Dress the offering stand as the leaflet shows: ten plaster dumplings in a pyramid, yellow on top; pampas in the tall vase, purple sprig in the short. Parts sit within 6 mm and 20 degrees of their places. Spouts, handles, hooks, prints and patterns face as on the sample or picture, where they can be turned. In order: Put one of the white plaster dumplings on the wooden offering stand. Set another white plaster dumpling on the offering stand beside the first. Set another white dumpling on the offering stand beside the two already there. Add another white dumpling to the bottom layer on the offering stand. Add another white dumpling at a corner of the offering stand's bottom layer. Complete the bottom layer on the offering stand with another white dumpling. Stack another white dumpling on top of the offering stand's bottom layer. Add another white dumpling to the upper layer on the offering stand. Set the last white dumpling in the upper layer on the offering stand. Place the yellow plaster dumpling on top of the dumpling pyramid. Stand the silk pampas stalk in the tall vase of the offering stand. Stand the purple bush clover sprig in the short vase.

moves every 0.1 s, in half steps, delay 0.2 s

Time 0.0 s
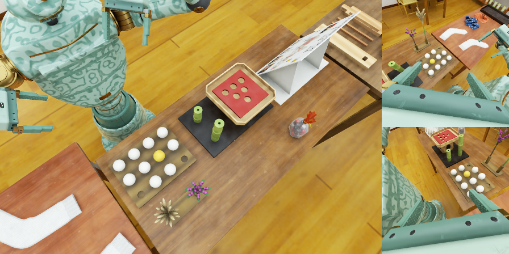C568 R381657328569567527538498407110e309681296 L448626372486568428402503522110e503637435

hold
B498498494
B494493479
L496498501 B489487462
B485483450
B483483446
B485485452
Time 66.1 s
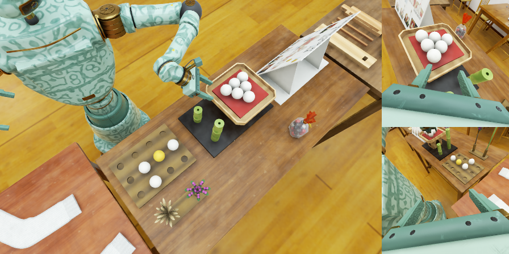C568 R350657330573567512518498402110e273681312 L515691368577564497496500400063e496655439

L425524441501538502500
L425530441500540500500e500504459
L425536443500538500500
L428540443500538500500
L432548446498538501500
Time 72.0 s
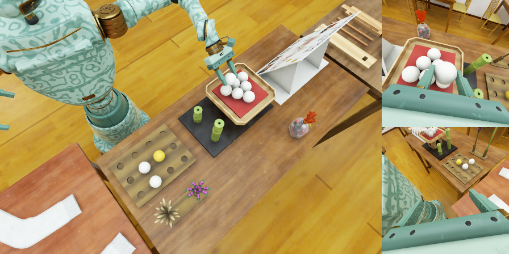C568 R350657330573567512518498402110e273681313 L539688381549565442424500436049e480659477

hold
hold
L500500500
L499500498
hold
hold
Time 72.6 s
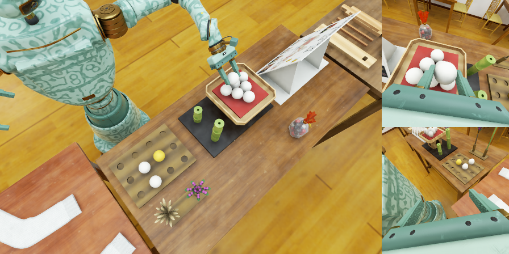C568 R350657330573567512518498402110e273681312 L540688382550564442424500435049e480659477

hold
L518500495
L536502487
L549504480
L555508479
L548514483500500500500
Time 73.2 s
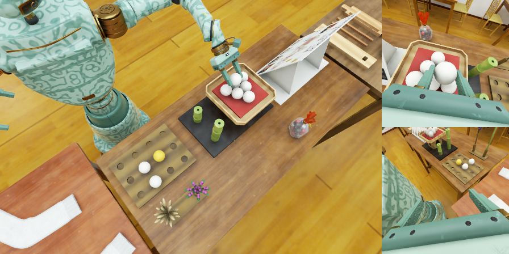C568 R350657330573567512518498402110e273681312 L543688381550564442424500435049e482659475

L534520488
L519522494
L508520498
L503514501
L500506500
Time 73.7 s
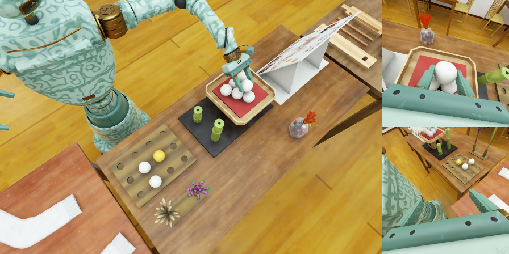C568 R350657330573567512518498402110e273681312 L555693376549565442424500436049e487658467

hold
L498500501
hold
hold
L500500500498500501515
hold
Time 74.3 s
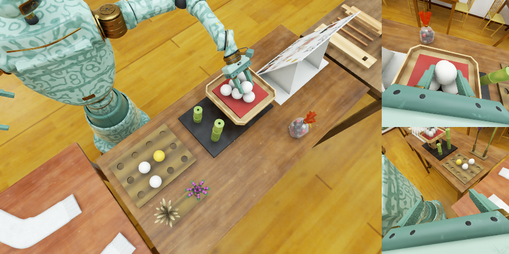C568 R350657330573567512518498402110e273681312 L556695376549565442424500435049e487658467

L500498500500500500500
hold
L498494501
L492478511
L481458519
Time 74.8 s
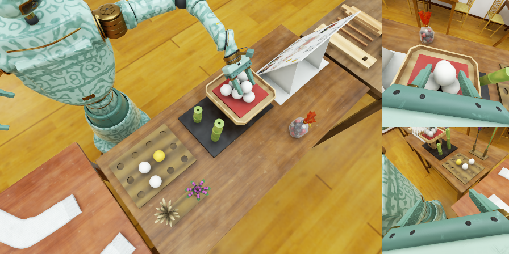C568 R350657330573567512518498402110e273681312 L556695376549564442424500435064e487658467

L463442516e488508525
L445438503
L427452478
L412470459500498500500
L404486450
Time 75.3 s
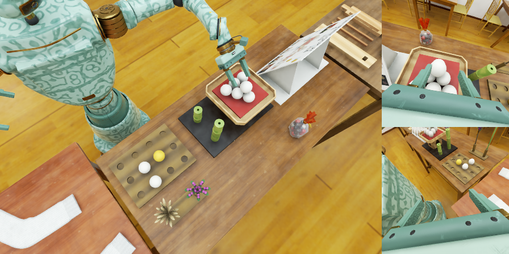C568 R350657330573567512518498402110e273681312 L546683378549564441424500435064e484659472

L404496445500498500500
L405502443501496502500
L405508443
L405514443500498500500
L408516443500498500500
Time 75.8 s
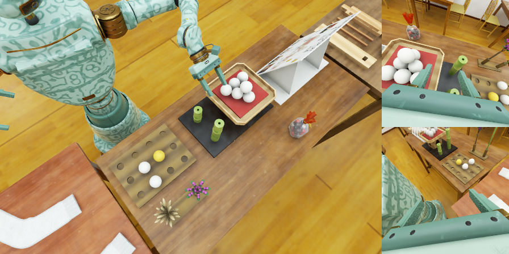C568 R350657330573567512518498402110e273681312 L520680363551565443426500433064e487657467

L408520443
L409522442500498500500e527494408
L412526443e522492402
L409528442
L409532442
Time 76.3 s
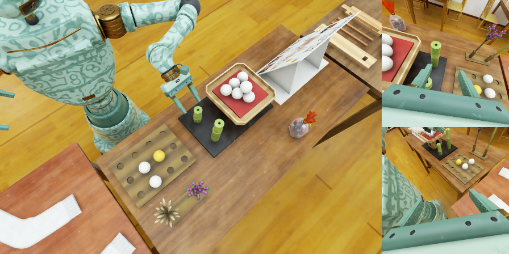C568 R350657330573567512518498402110e273681312 L495686347552565444427500432064e494656447

L411534441499502503500
L416536441
L417540443500504500500
L417544443e469510389
L418546442498504501500
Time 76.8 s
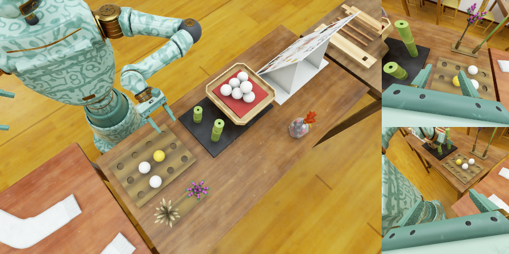C568 R350657330573567512518498402110e273681312 L473694333551565444426500432064e495656416

L422548440
L425554443500504500500
L433560443
L444564444
L462564450498502501500
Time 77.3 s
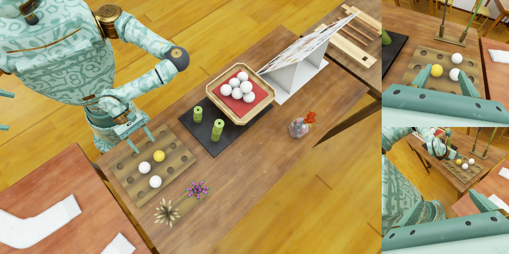C568 R350657330573568512518498402110e273681312 L450710315550565442424500435064e484662387

L482556462
L494534481
hold
hold
L503498501
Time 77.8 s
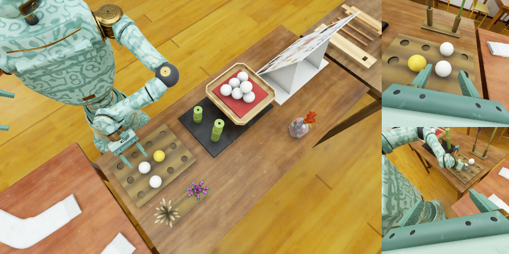C568 R350657330573567512518498402110e273681312 L442723305550564442424500435064e473672376

L504502498
L512524489
L521548480
L520550478
L514538483
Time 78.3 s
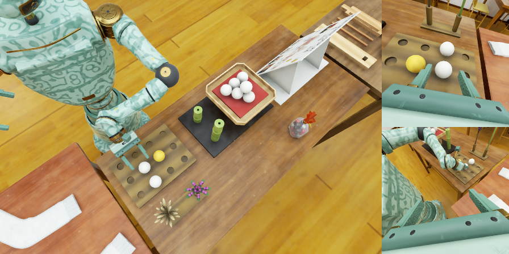C568 R350657330573567512518498402110e273681312 L444727303549565442424500435064e473673377

L509524491
L506514494
hold
hold
hold
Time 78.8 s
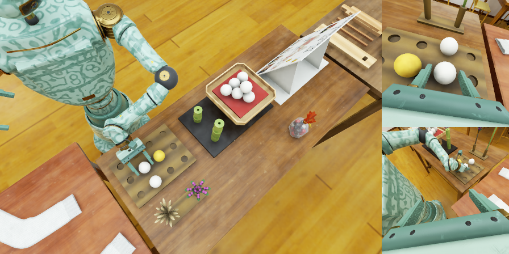C568 R350657330573567512518498402110e273681312 L447735299549564442424500435064e472677376

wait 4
L499498503500500500482
hold
L500498500
hold
L498486501
L498464501
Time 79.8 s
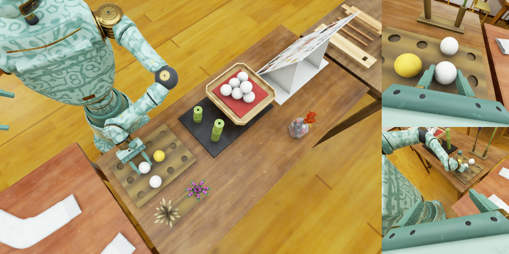C568 R350657330573567512518498402110e273681312 L447735299549564441424500435049e472677377

L507442510e516464505
L522430524
L538428541
L553434555
L564440563
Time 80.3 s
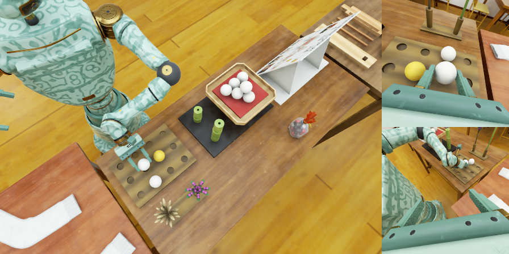C568 R350657330573567512518498402110e273681312 L449724302549564441423499436049e476670379

L569446567
L570454569
L571456573
L572460574
L574464573
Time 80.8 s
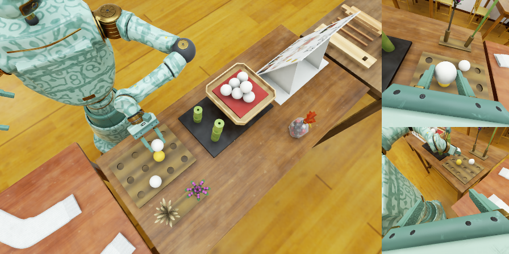C568 R350657330573567512518498402110e273681312 L466708318549564441423499436049e490661400

L576466572
L574468573
L575470575
L574472573
L574472573502498499500
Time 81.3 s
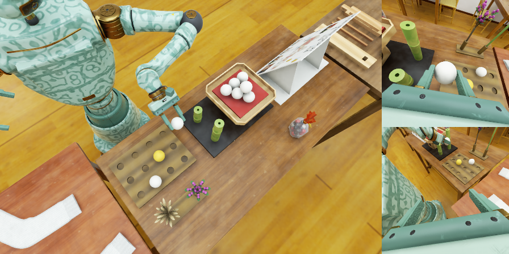C568 R350657330573567512518498402110e273681312 L486698338549564441423499436049e496658432

L572476574
L574476573
L575478575
L576480577e459512579
L575482575e458516566
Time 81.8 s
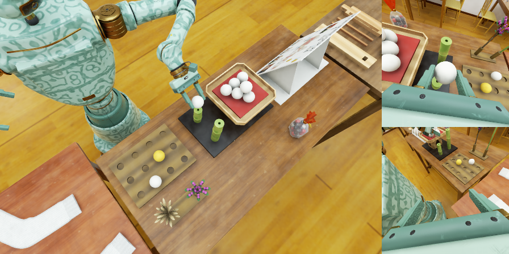C568 R350657330573567512518498402110e273681312 L506691358549565442424500435049e489657462

L575486571e462510555
L577490570e468510542
L572496561
L564502550
L545504532
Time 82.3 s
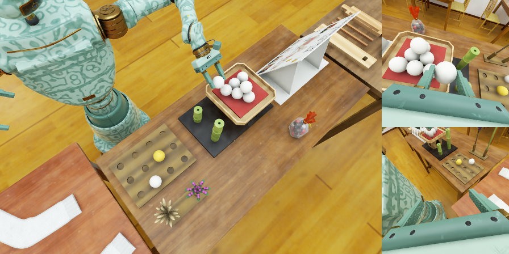C568 R350657330573567512518498402110e273681312 L527687379549564442424500435049e479660479

L521500514
hold
hold
hold
hold
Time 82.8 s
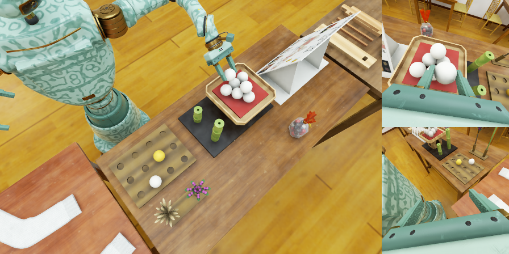C568 R350657330573567512518498402110e273681313 L537687386550564442424500435049e476661482

L499500498
L499502498
hold
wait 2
L515498506500502500500
L534500511
